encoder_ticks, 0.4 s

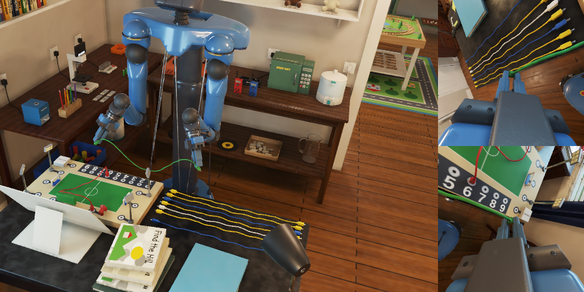R joints -10 -2 141 -28 -110 -50, 443 -256 176, 47 -37 -80, 52 -62 59, 12. L joints -9 -2 141 -28 -110 -50, 442 257 178, 47 38 -80, -52 -61 -60, 12. Torso joints 597. Base. Camera 1933 716 1306, -81 -20 -55, -29 95 8
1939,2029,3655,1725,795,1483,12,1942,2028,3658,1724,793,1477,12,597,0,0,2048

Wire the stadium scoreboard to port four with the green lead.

2014,2099,3582,1812,804,1551,0,1865,2033,3648,1722,780,1621,0,597,0,0,2048
